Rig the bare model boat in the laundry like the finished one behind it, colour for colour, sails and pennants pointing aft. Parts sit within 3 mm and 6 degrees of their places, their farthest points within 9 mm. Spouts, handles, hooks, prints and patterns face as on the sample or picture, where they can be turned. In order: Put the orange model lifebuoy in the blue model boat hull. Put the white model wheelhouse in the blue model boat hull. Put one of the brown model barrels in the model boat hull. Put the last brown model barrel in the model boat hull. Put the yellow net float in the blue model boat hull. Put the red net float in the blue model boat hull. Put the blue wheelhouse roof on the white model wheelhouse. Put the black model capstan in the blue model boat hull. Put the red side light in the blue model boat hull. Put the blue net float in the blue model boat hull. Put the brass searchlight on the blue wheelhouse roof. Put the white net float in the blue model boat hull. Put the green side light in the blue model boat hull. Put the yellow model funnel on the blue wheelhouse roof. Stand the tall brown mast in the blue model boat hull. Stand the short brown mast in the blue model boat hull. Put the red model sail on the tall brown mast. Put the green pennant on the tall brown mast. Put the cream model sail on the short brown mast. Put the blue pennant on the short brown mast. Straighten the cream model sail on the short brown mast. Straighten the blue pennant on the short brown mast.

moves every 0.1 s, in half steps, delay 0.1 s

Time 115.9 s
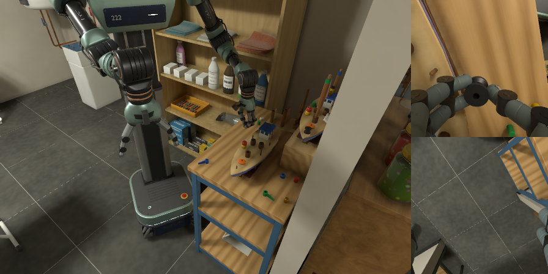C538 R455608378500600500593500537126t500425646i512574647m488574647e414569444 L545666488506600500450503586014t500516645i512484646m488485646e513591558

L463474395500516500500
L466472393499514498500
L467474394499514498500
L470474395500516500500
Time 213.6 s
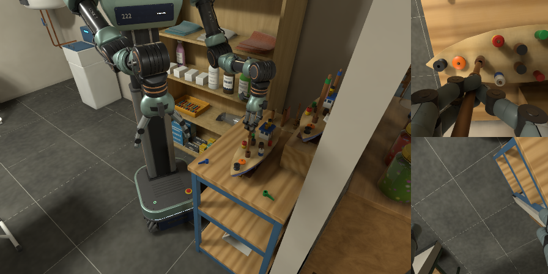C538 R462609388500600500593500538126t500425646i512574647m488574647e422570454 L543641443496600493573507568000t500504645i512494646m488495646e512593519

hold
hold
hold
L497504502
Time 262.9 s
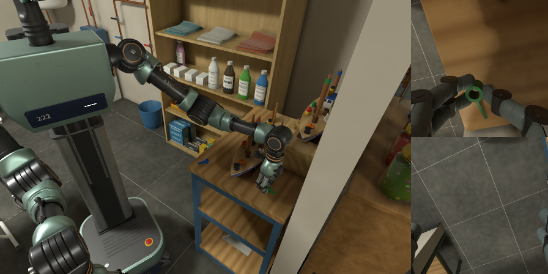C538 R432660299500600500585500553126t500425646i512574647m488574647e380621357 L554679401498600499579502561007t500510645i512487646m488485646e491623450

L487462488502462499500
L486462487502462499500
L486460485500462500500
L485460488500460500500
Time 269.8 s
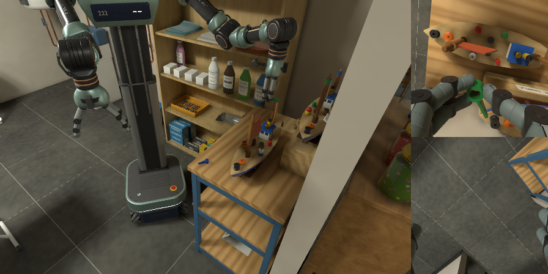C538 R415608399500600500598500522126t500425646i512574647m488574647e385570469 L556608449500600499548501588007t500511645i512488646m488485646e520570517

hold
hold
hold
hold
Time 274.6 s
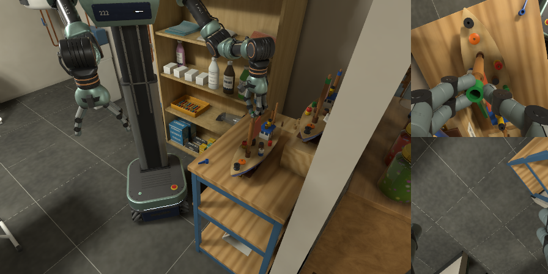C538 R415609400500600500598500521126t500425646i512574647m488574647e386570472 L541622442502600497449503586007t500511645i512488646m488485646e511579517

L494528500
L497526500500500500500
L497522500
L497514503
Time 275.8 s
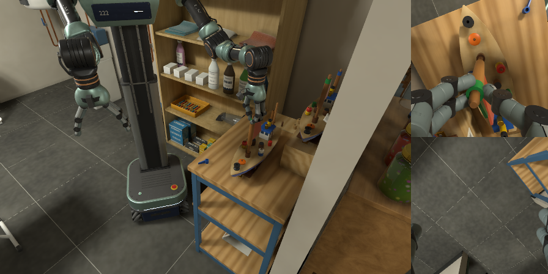C538 R415609400500600500598500521126t500425646i512574647m488574647e386570472 L541628442502600497449504586007t500510645i512488646m488486646e509581516

L497498503
hold
hold
L496498504500502500500
hold
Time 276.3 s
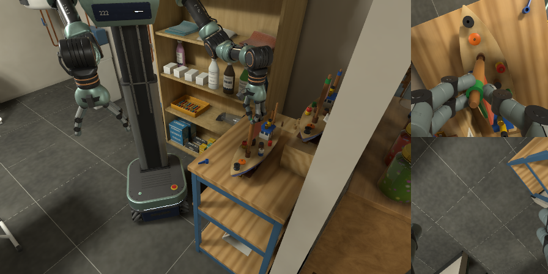C538 R415609400500600500598500521126t500425646i512574647m488574647e386570472 L541628442502600497450504586007t500510645i512488646m488485646e509580516

L496498504
hold
Lt500490496i500509496m500509496
hold
Lt500492497i500507497m500507497
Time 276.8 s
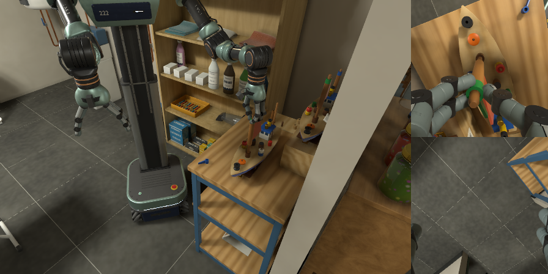C538 R415609400500600500598500521126t500425646i512574647m488574647e386570472 L540628442502600497450504587007t500510645i512487646m488485646e509581517

Lt500497499i500502500m500502500
Lt500500499i500499500m500499500
Lt500502500i500498500m500498500
Lt500503500i500497500m500497500
Lt500504500i500496500m500496500
Lt500514500i500488500m500488500
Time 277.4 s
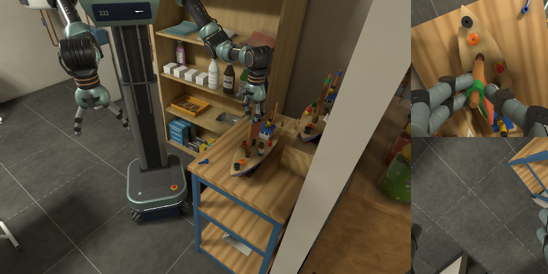C538 R415609400500600500598500521126t500425646i512574647m488574647e386570472 L540628442502600497450503587013t500514646i512484647m488482646e509581517

Lt500512500i500491500m500491500
Lm500495501
Lm500500501
L496494502
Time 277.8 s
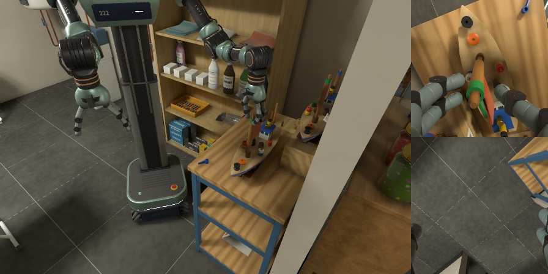C538 R415609400500600500598500521126t500425646i512574647m488574647e386570472 L540628442502600497450503587034t500526646i512475647m488474647e509581517

L497484500m500501500
L499472501
L499460501
L497456503
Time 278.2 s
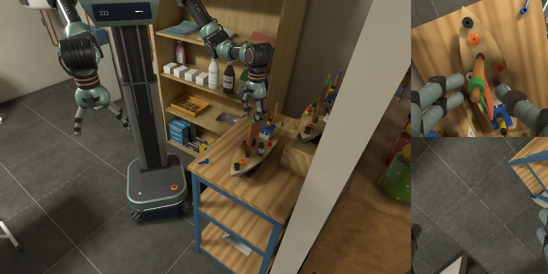C538 R415609400500600500598500521126t500425646i512574647m488574647e386570472 L540624442502600497450503587034t500526646i512475647m488475647e509580517

L497460503
L497470503
hold
L497494503
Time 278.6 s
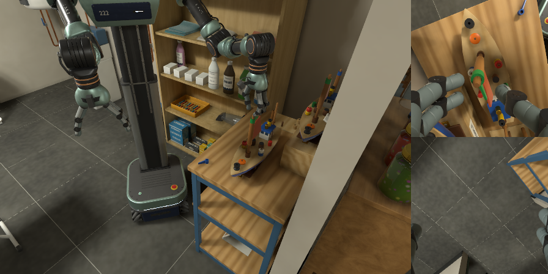C538 R415609400500600500598500521126t500425646i512574647m488574647e386570472 L540617442502600497450504587034t500526646i512475647m488475647e511579516

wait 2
L500486514501500499500
L505480530
L512494555500500497500
L518516577501500496500
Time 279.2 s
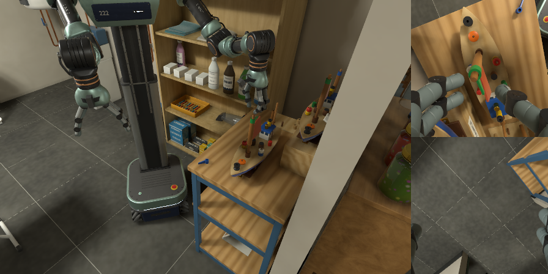C538 R415609400500600500598500521126t500425646i512574647m488574647e386570472 L541615444503600498450503587034t500526646i512475647m488475647e513579518

L523532590504500496500
L524542594503500497500
L524548594501500496500
L526548595503500494500
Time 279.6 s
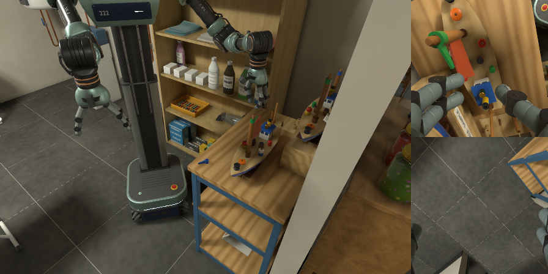C538 R415609400500600500598500521126t500425646i512574647m488574647e386570472 L546622462506600499450503587034t500526646i512475647m488475647e521579537

L528548595504500496500
L533548594503500497500
L538550591501500496500
L539548587503500494500
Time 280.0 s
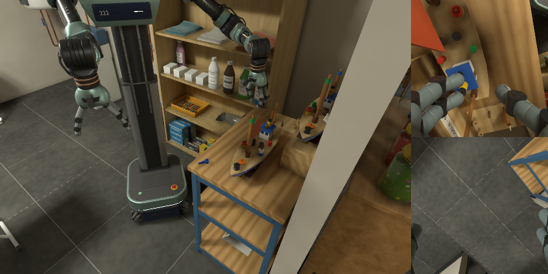C538 R415609400500600500598500521126t500425646i512574647m488574647e386570472 L553633481509600501451503587034t500526646i512475647m488475647e529570559

L544548585503500494500
L549550585503500494500
L553548580
L556548578503500497500
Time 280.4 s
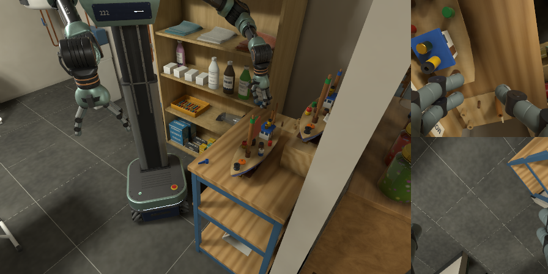C538 R415609400500600500598500521126t500425646i512574647m488574647e386570472 L562644499513599503451504587034t500526646i512475647m488475647e535559570

L562548577503500494500
L562548575503500494500
L563548573503500494500
L560548570503500494500
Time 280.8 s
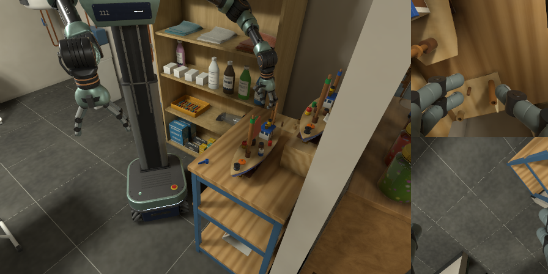C538 R415609400500600500598500521126t500425646i512574647m488574647e386570472 L576654515516599505451504587034t500526646i512475647m488475647e535556574

L554546562503500494500
L544542552
L529536539501502496500
L518526525
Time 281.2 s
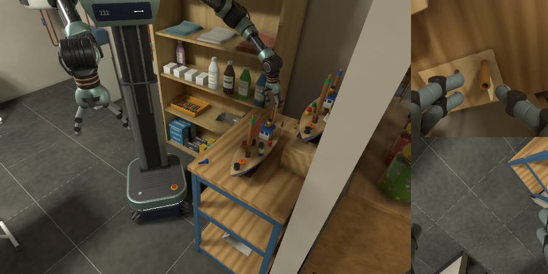C538 R415609400500600500598500521126t500425646i512574647m488574647e386570472 L588665528519598506451504587034t500526646i512475647m488475647e531563573

L506514511
hold
hold
hold
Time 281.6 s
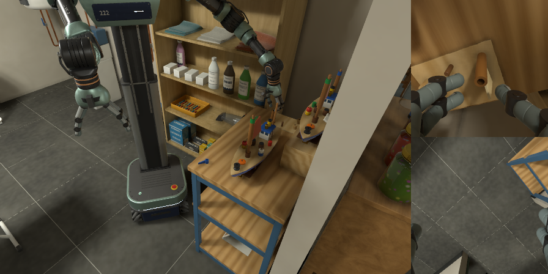C538 R415609400500600500598500521126t500425646i512574647m488574647e386570472 L591669531520598506452504588034t500526646i512475647m488475647e529567571

hold
L499506504500498500500t500495500i500504500m500505500
L500518506i500505500
L497524506500498500500t500494500i500505500m500506500
L499520504501498499500t500494500i500505500m500506500
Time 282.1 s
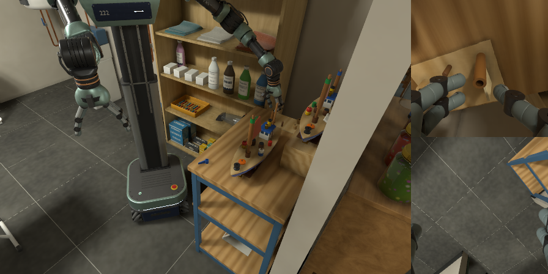C538 R415609400500600500598500521126t500425646i512574647m488574647e386570472 L591671532520598507451504587028t500523646i512478647m488478647e528569570

L497518503t500494500i500505500m500506500
L497518503t500494500i500505500m500506500
Lt500494500i500505500m500506500
Lt500495500i500505500m500506500
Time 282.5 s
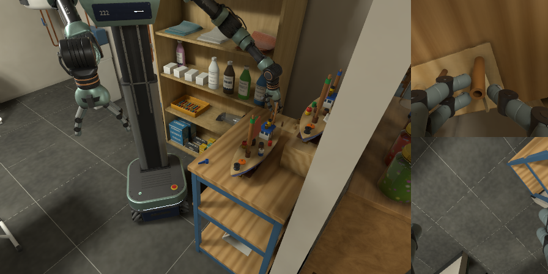C538 R415609400500600500598500521126t500425646i512574647m488574647e386570472 L591676532520598508450503587015t500516646i512483647m488484647e526573566

Lt500495500i500505500m500506500
L496498502t500499500i500501500m500506500
Lt500495497i500503498m500504498
L497494500t500489494i500508496m500508496
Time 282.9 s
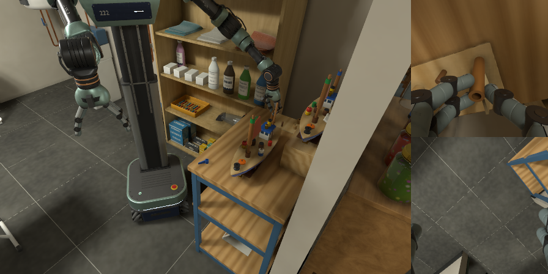C538 R415609400500600500598500521126t500425646i512574647m488574647e386570472 L591676532520598508450503587008t500513646i512486647m488489648e526573566

L499478501t500482492i500513495m500511494
L499456501t500483492i500513495m500512494
L499438499
L496428493
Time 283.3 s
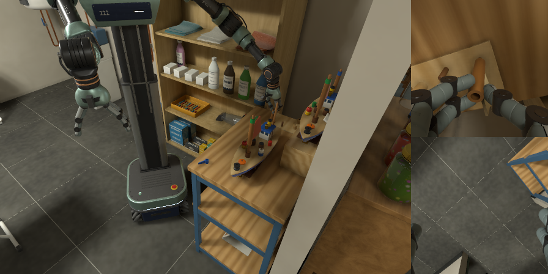C538 R415609400500600500598500521126t500425646i512574647m488574647e386570472 L591672532520598508450504587005t500510645i512487646m488490647e527570569

L492418473
L487412452i500514495
L483406437
L481408433
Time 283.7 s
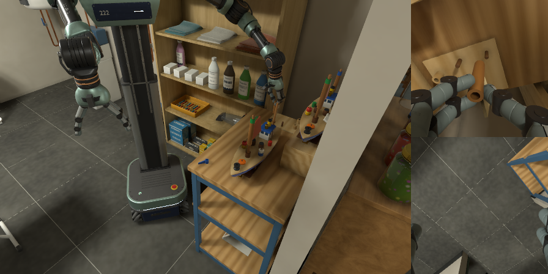C538 R415609401500600500598500521126t500425646i512574647m488574647e386570472 L590659528521598507450504587004t500510645i512487646m488491646e535555573

L481408430
L482410431
L481408430
L482410431
